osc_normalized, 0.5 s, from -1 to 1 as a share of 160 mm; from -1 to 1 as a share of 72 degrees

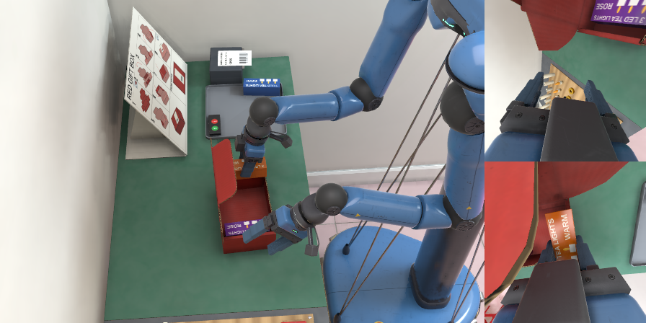R 517 -67 125, 24 1 -97, 6 -100 1, 41. L 493 220 177, 74 5 -67, -67 -4 -75, 82. Base. Camera 549 1071 1529, -1 -64 -77, -100 5 -3

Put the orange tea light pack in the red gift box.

[0.011, 0.519, -0.035, 0.000, -0.005, 0.005, 0.18, 0.000, 0.000, 0.000, 0.000, 0.000, 0.000, -0.75, 0.000, 0.000, 0.000]
